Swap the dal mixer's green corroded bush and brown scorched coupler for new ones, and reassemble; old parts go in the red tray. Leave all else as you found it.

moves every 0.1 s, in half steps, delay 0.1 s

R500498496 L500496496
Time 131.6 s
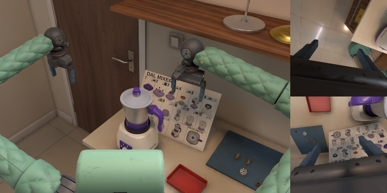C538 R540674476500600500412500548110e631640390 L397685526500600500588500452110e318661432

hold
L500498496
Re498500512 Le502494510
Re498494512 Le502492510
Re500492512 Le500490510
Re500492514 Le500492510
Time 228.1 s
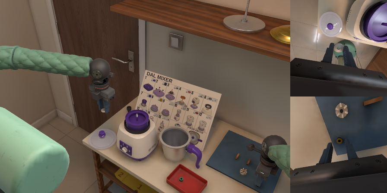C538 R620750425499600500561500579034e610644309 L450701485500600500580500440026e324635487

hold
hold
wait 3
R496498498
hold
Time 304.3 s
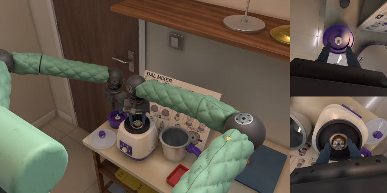C538 R487720484500600500400500492046e569641389 L459738527500600500581500441042e341645496

R499496496500500500460
R499496496500500500460
R500496497500500500460
R500498497500500500460
hold
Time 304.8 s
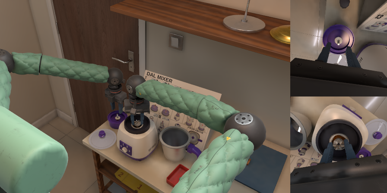C538 R487720484500600499400500492029e569641389 L459738527500600500581500441042e341645496

hold
R500498497502508499500
R500498497502544499500
R500498497500584500500e488496511
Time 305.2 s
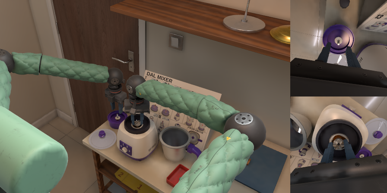C538 R487720484500600500400500504029e569641389 L459738527500600500581500441042e341645496

R500498497500604500500
R500498497502606499500
R500498497500606500500e485490510
R500498497500604500500
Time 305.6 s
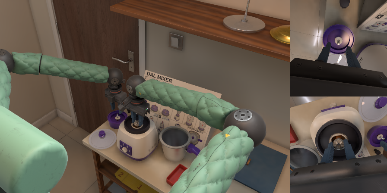C538 R487720484500600500431500572029e568636389 L459738527500600500581500441042e341645496

R500498497500606500500
R500498497500606500500e485490510
R500498497500606500500
R500498497500608500500e483482510
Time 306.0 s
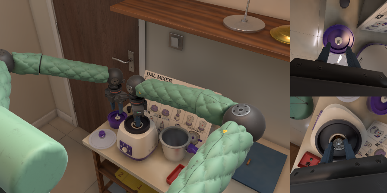C538 R487720484500600500512500599029e566631389 L459738527500600500581500441042e341645496

R500498497500606500500
R500498497500606500500
R499498496500606500500
R499498496500604500500e480480510
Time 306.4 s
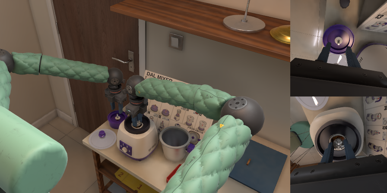C538 R487720484500600500571500570029e563626389 L459738527500600500581500441042e341645496

R499498496500608500500
R499498496500606500500
R499498496500606500500e477482512
R499498496500608500500
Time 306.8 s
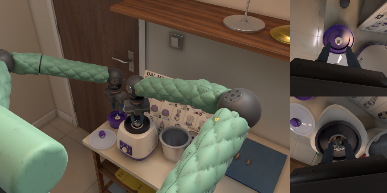C538 R487720484500600500600500499029e559618389 L459738527500600500581500441042e341645496

R499498496500606500500e471474511
R499498496500608500500
R499498496500606500500
R499498496501606502500
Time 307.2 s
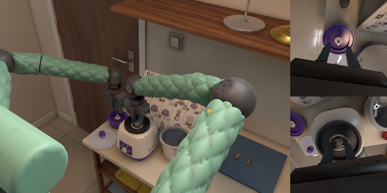C538 R487720484500600500570500429029e554609390 L459738527500600500581500441042e341645496

R499498496501608502500e462474515
R499498496500606500500
R498498497500606500500
R498498497500598500500
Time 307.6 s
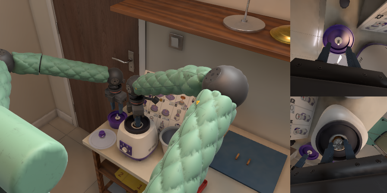C538 R487720484500600500500500400029e546600390 L459738527500600500581500441042e341645496

R499498496500564500500
hold
R500498497
hold
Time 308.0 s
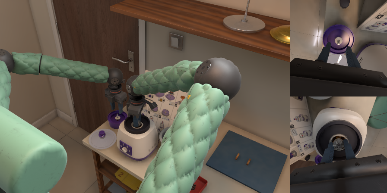C538 R487720484500600500472500404029e542597390 L459738527500600500581500441042e341645496

R500498497500500500517
hold
hold
hold
R500496497502490499500
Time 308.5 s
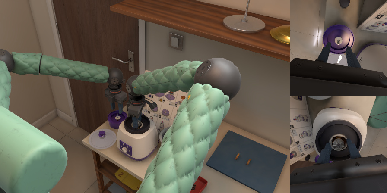C538 R487721484500600499471499404046e542597390 L459738527500600500581500441042e341645496

R499496496502454499500
R499496496500414500500
R502498496500394500500
R500498497500390500500
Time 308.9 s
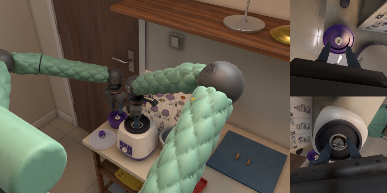C538 R487720484500600500513500401046e549603390 L459738527500600500581500441042e341645496

R500498497500390500500e533562511
R499496498500390500500
R500496497501392502500
R499498496500388500500e526558509
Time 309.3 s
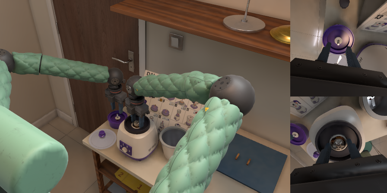C538 R487720484500600500581500441046e556613389 L459738527500600500581500441042e341645496

R501498494500388500500
R500496497500388500500
R500498497500390500500e514552510
R500498497500390500500
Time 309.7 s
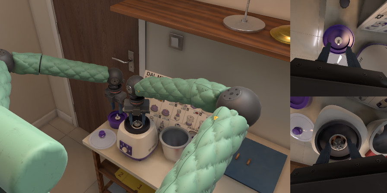C538 R487720484500600500598500518046e561621389 L459738527500600500581500441042e341645496

R500498497500388500500
R500496497500388500500e511546509
R500496497501388502500
R500496497500390500500
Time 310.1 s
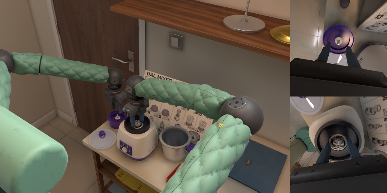C538 R487720484500600500555500584046e565628389 L459738527500600500581500441042e341644496

R500500497500388500500e504540509
R499498498500388500500
R500496497500388500500
R499498496500390500500
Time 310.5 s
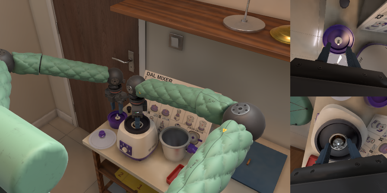C538 R487721484500600500476500597046e567635389 L459738527500600500581500441042e341645496

R500496497500390500500e502530506
R500498497500390500500
R500496497500388500500
R499496496500394500500
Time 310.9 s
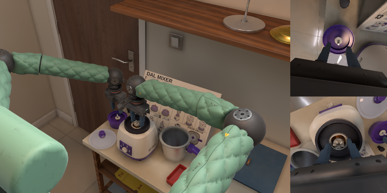C538 R487721484500600500413500550046e568639389 L459738527500600500581500441042e341645496

R500498497500410500500e495526511
R499498496500434500500
R499496496500464500500
hold
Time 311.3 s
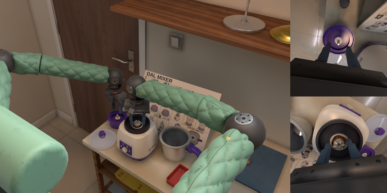C538 R487721484500600500400500494046e569642389 L459738527500600500581500441042e341645496

hold
R500498497500500500460
R499498498500500500460
R499496498500500500460
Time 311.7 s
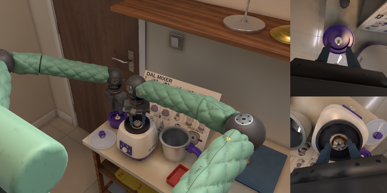C538 R487721484500600499400500491039e569642389 L459738527500600500581500441042e341645496

R500496497502500499461
hold
hold
R500496497500508500500
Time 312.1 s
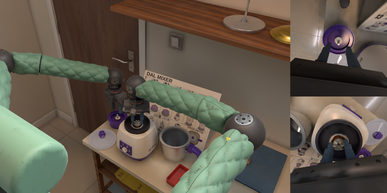C538 R487721484500600500400500491029e569642389 L459738527500600500581500441042e341645496

R500496497500544500500
R500496497500584500500e490492507
R500496497500602500500
R500496497500604500500
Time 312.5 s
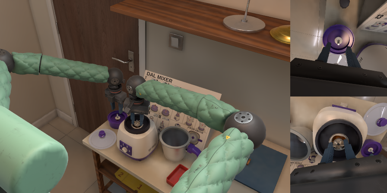C538 R487721484500600500413500549029e568639389 L459738527500600500581500441042e341645496

R500496497500606500500
R500496497500606500500e487490509
R500496497500608500500
R500496497500606500500
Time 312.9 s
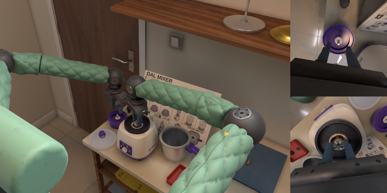C538 R487721484500600500463500593029e567635389 L459738527500600500581500441042e341645496

R500496497500608500500e486484508
R500496497500606500500
R499496496500604500500
R499496496500606500500
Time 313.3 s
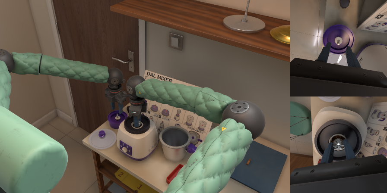C538 R487721484500600500539500592029e565629389 L459738527500600500581500441042e341645496

R500496497500608500500e479482512
R500496497500606500500
R499496496500608500500
R499496496500606500500e477480512
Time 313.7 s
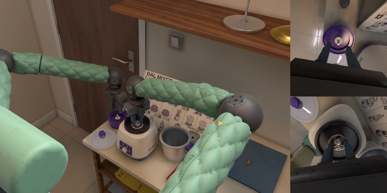C538 R487721484500600500593500537029e562623389 L459738527500600500581500441042e341645496

R500496497500606500500
R500496497500604500500
R500496497500608500500
R500496497500606500500e469476512
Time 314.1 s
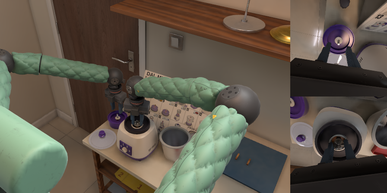C538 R487721484500600500588500453029e558615390 L459738527500600500581500441042e341645496

R500496497500608500500
R500496497500608500500
R500496497500606500500
R500496497500606500500e459472515
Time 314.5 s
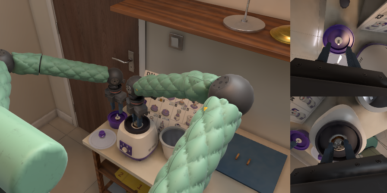C538 R487721484500600500538500407029e551607390 L459738527500600500581500441042e341645496

R500498497500606500500
R499496496500602500500
R500496497500562500500
R500496497500522500500
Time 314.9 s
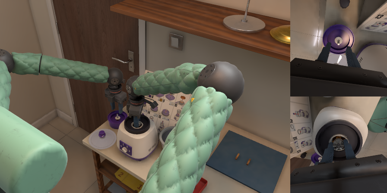C538 R487721484500600500474500404029e543598390 L459738527500600500581500441042e341645496

hold
hold
R500496497500500500517
hold
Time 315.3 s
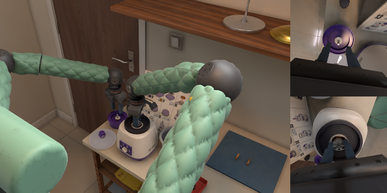C538 R487721484500600500472500404029e543598390 L459738527500600500581500441042e341645496

hold
hold
R499498496500492500500
R499498496500454500500
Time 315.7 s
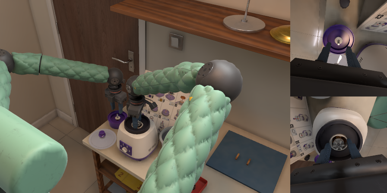C538 R487721484500600499474500403046e543599390 L459738527500600500581500441042e341645496

R500498497502414499500
R502498496501392502500
R502496496500390500500
R502498496500392500500e530558511
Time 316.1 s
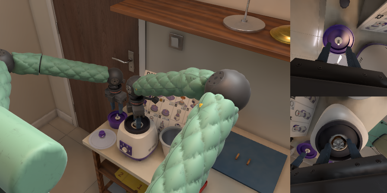C538 R488721484500600500543500410046e552608390 L459738527500600500581500441042e341645496

R498498497500390500500
R498496497500390500500
R499496496502390499500
R502498496501392502500e520552508
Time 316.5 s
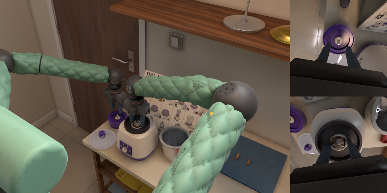C538 R487721484501600500595499468046e558616390 L459738527500600500581500441042e341645496

R502498496501390502500
R500498497500390500500
R500496497500386500500
R499496498500388500500e510546510
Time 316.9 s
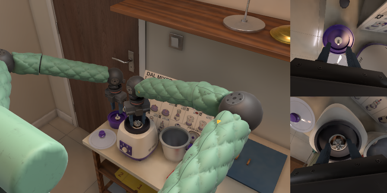C538 R487721484500600500588500548046e563625389 L459738527500600500581500441042e341645496

R500496497502392499500
R499498496500388500500
R500498497500388500500e507542507
R500498497500388500500
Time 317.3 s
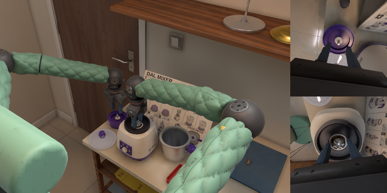C538 R487721484500600500526500597046e566631389 L459738527500600500581500441042e341645496

R500496497500390500500
R499498496500390500500
R500498497500390500500e501536509
R500496497500390500500
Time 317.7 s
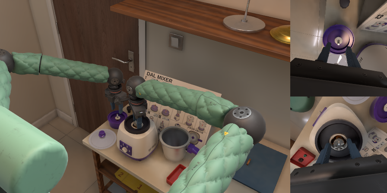C538 R488721484500600500448500585046e568636389 L459738527500600500581500441042e341645496

R499496498500390500500
R500496497500388500500e499530508
R500498497500394500500
R499498496500412500500
